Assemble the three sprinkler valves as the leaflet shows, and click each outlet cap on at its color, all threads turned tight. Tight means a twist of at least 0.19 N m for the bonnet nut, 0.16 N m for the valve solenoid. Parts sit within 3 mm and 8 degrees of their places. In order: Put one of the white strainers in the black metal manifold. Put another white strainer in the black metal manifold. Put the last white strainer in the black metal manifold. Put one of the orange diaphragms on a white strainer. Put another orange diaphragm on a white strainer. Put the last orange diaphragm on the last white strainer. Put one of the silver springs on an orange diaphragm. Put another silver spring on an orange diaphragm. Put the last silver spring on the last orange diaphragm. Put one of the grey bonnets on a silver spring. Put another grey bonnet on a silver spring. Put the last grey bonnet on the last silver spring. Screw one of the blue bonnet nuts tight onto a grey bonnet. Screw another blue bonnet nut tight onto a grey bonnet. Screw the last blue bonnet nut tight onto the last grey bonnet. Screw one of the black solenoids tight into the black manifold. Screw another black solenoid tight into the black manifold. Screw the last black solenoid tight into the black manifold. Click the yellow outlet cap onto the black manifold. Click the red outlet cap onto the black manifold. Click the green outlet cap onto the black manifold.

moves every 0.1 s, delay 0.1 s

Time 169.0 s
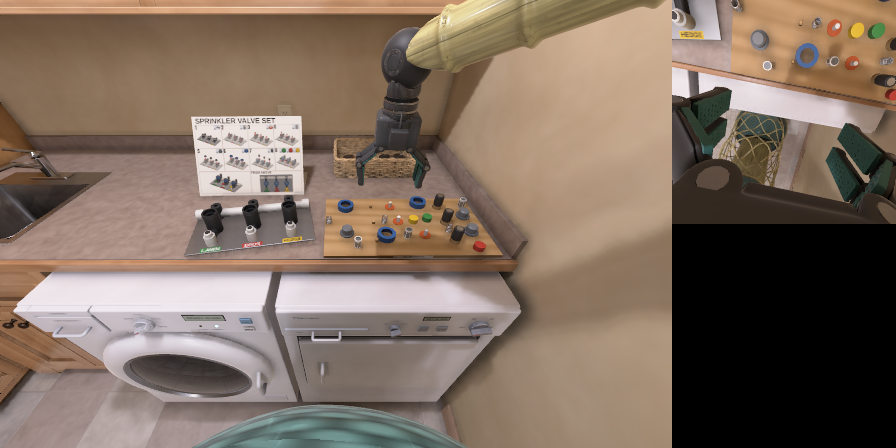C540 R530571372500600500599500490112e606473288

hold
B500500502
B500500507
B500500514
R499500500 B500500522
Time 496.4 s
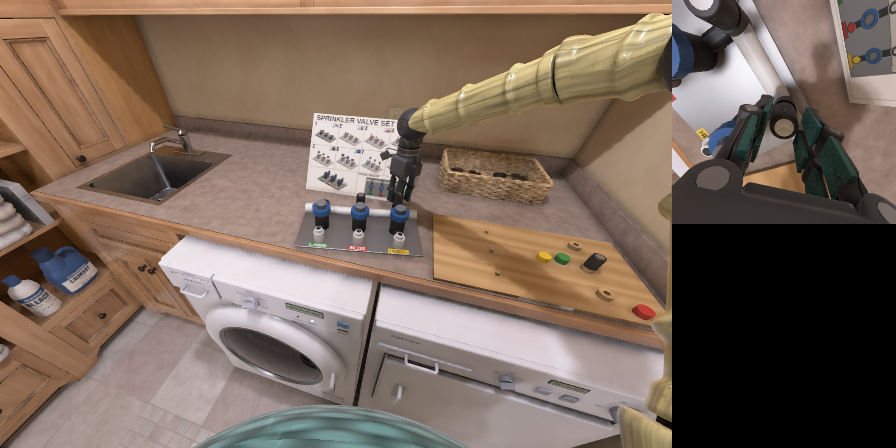C540 R553613421500600500573500568036e604504325

R499499500500445501500
R499500500500446500500e520521502
R499500500501445500500
R500501500500445500500
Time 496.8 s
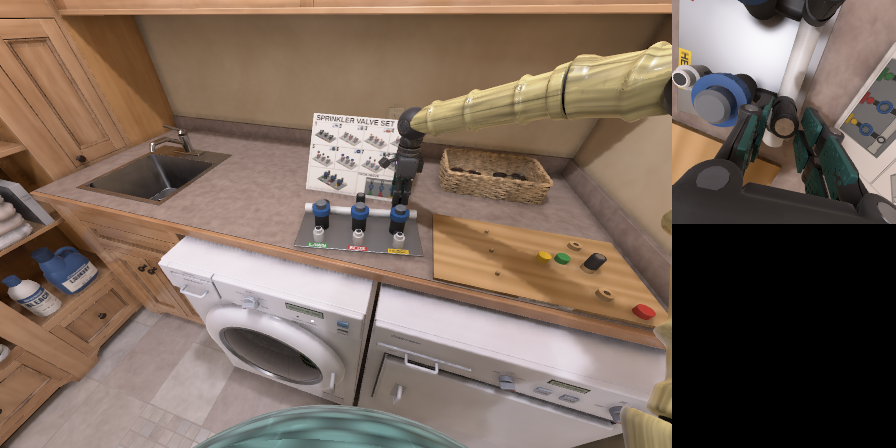C540 R553613421500600500500500600036e612513326

R500500499500445500500e514517502
R499499500500445501500
R499500500500446501500e513518502
R499500500500449500500
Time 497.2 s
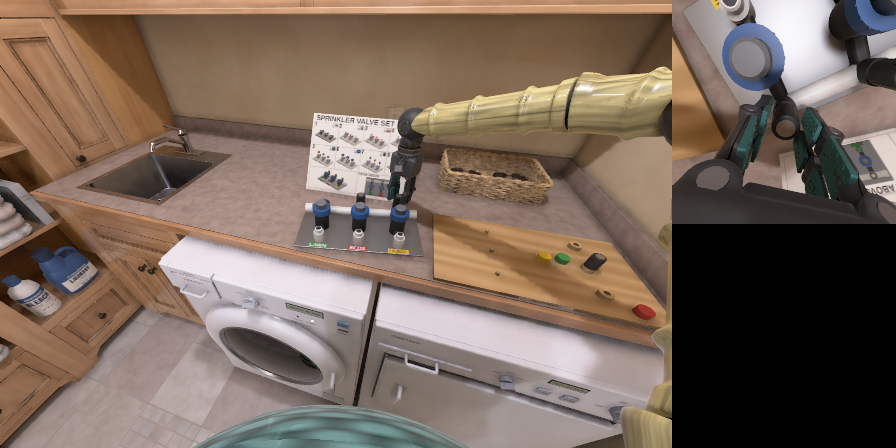C540 R553613421500600500419500559036e620522327

R500501500500458500500e509514501
R499499500500470500500
R499500499500484500500
hold
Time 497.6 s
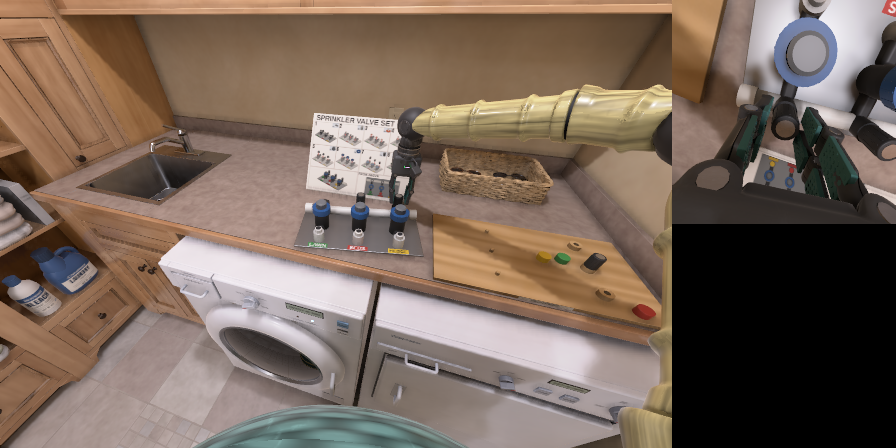C540 R553613421500600500401500511036e622526327

R500500500500499500500
R500499500500500500464
hold
hold
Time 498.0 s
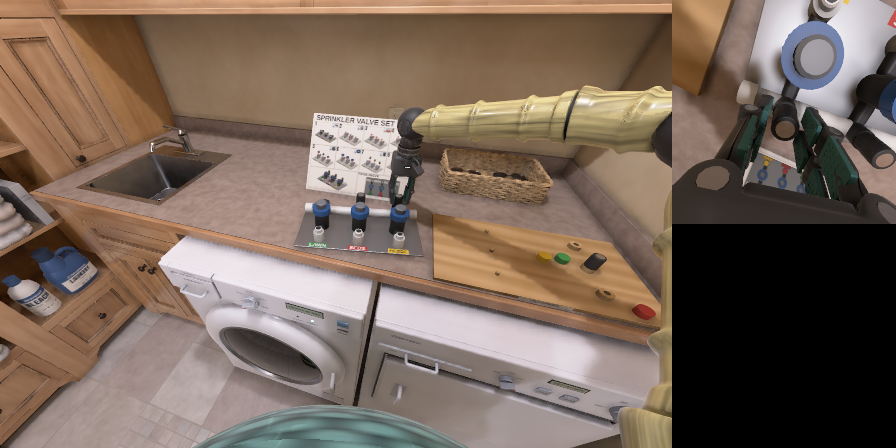C540 R553613421500600500400500506034e622526327

hold
R501500500500501500500
R501500500500511500500
R501500500500523500500
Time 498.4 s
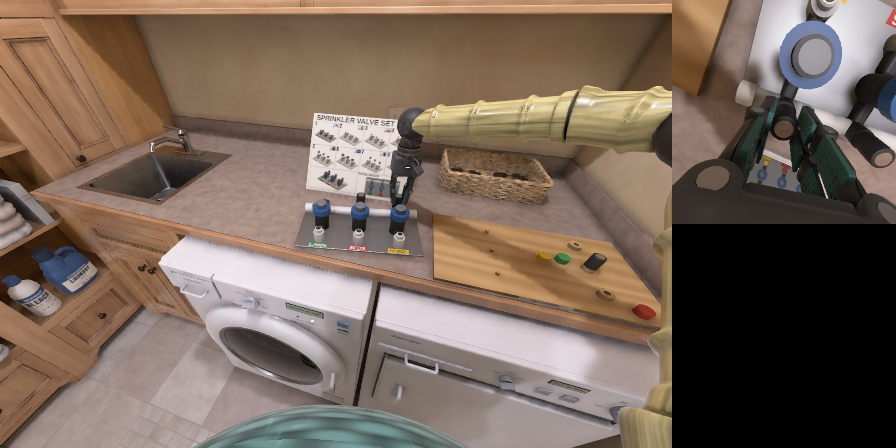C540 R553613421500600500400500508027e622526327

R501500500500536500500e496491498
R501500500500547500500
R501500500500553499500e491486498
R501500500500555499500
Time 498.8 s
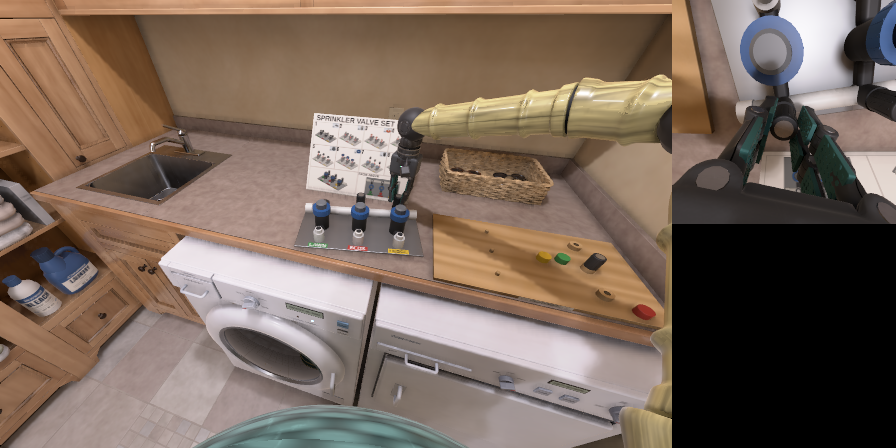C540 R553613421500600500421500561027e620522327

R502500500500556499500
R502500499499556499500e484480498
R501500500499556499500
R501500499499556499500e481481498
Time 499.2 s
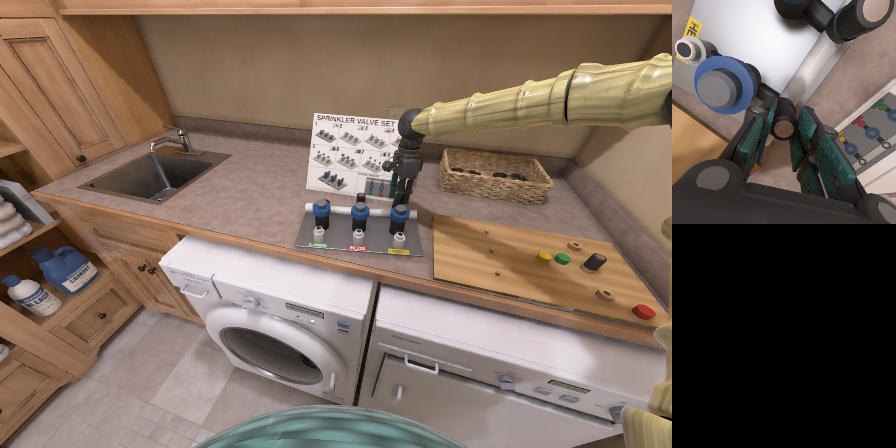C540 R553613421499600501502499600027e613513325

R502500499499556499500
R501500499498555499500e478481499
R501500499498556499500
R501500499498556499500e474481499
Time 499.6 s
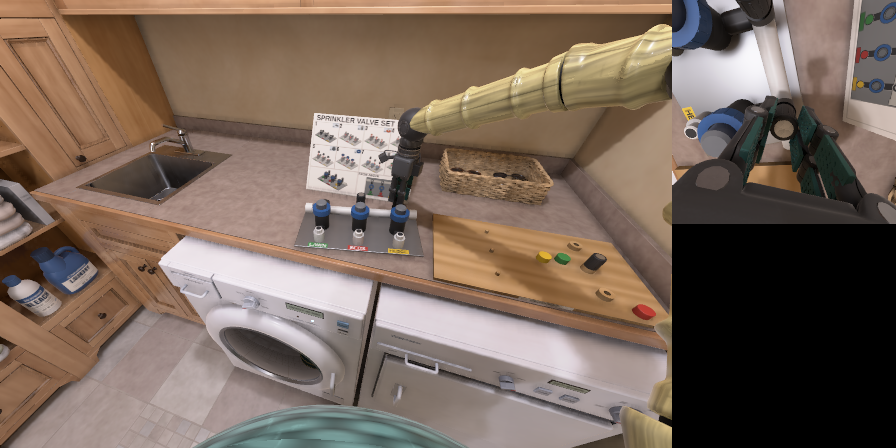C540 R553613421499600501567500574027e607506325

R501500499498556499500
R501500499499556500500
R501500499499556500500e470483498
R500500499499556500500
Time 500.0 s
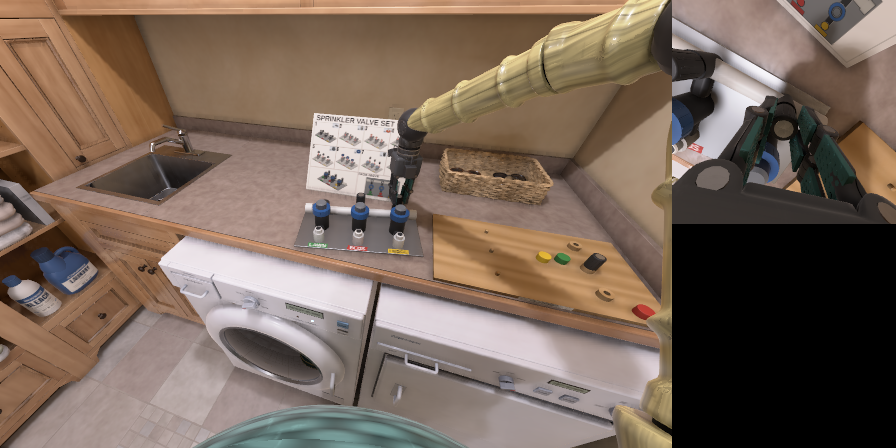C540 R553613421500600501600500500027e595498324

R500501499499556499500e467485498
R500501499499556499500
R500501499499555500500
R500501499499555500500
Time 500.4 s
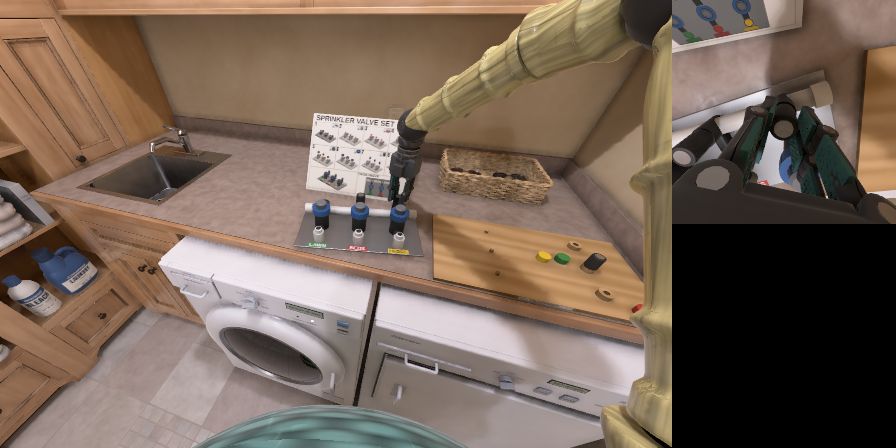C540 R553613421499600501559501420027e577490323

R500501499499556499500e460492499
R500501499499556499500
R500501499498555499500
R500501499498555499500
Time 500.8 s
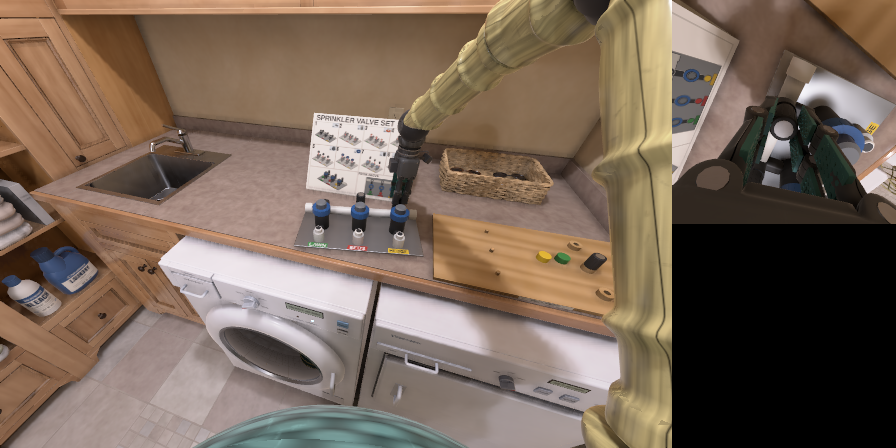C540 R553613421499600501490501400027e565487322

R500501499498555499500e458500501
R500501499498555499500
R500501499498555500500
R500501499499555500500e460508501
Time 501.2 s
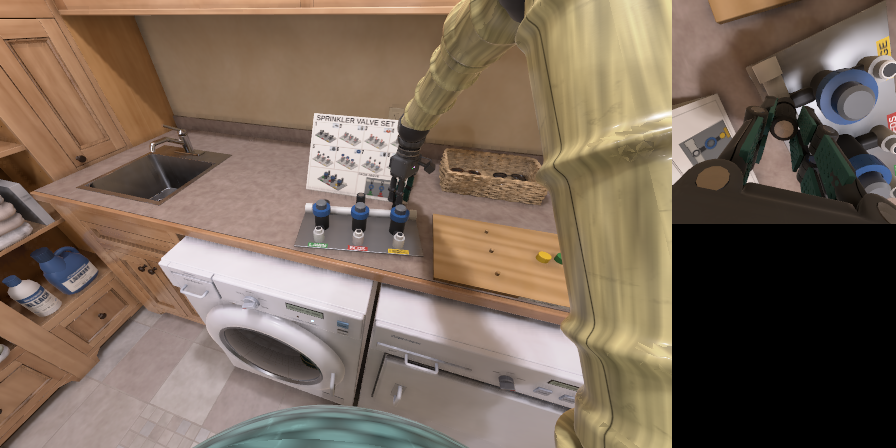C540 R553613421500600501420500440027e547487322

R500501499499545499500
R500501499499532499500
R500501499499518500500
hold
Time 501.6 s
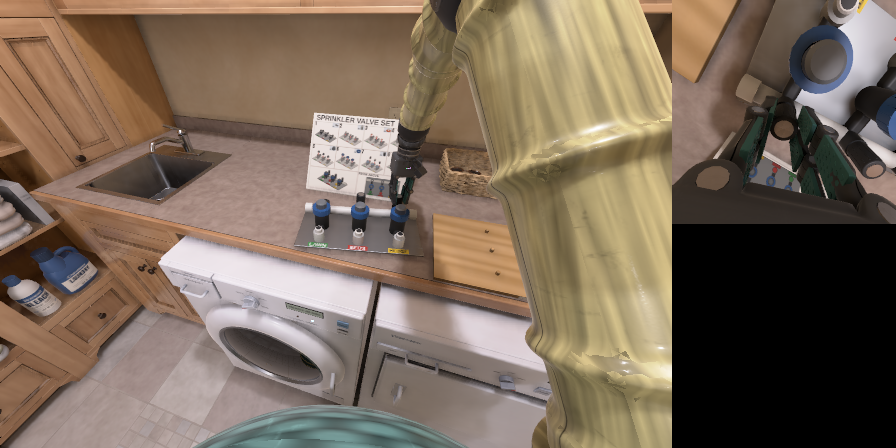C540 R553613421500600501400500495027e533489322

hold
R501501499499500500510
R501501499499500500509
R500501500499499500500
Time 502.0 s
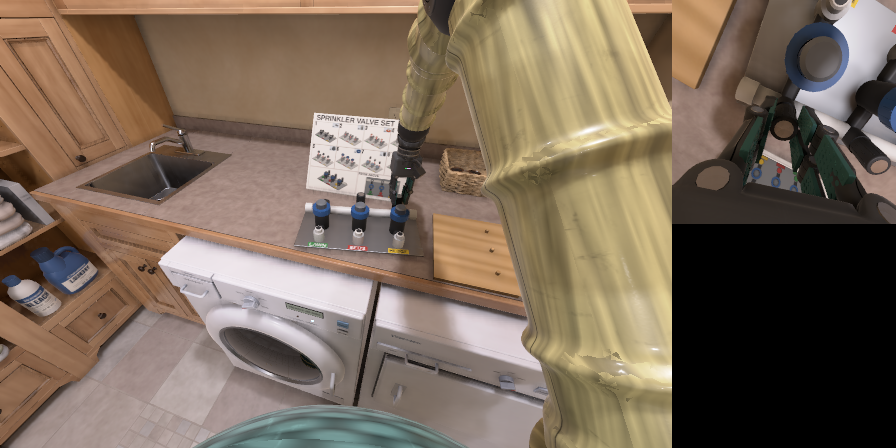C540 R553613421500600501400500498036e532490322

R500500500
hold
R500500500500491500500
R500499500500479500500
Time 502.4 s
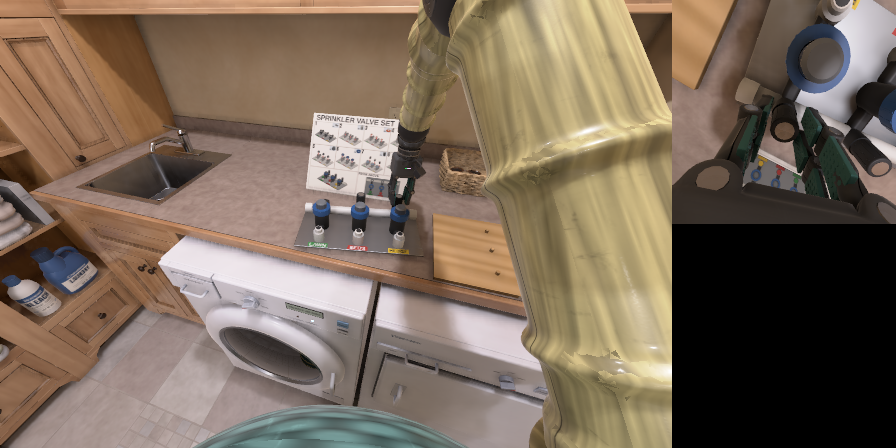C540 R553613421500600500400500496036e532490322

R500500500500464500500e527493500
R500500500500452500500
R500499500500447500500
R500499500500446500500e541496499
